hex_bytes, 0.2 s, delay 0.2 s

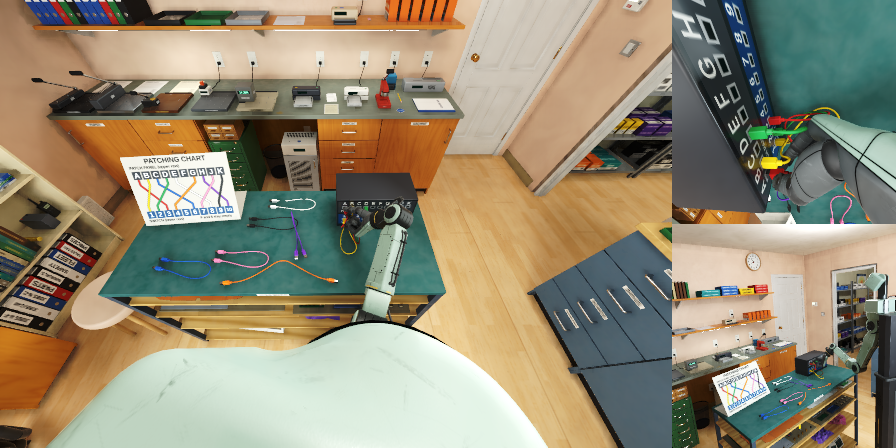R 45 686 595, -71 12 70, 0 99 -17, 0, tips 20 44 148, 22 68 150, 8 53 76, -13 50 69. Base. Head 30 52. Camera 1676, 0 79 62, 100 0 0

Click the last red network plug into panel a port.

8217E88217A780985AFFF800800800800800800800800800800800800800800800800800
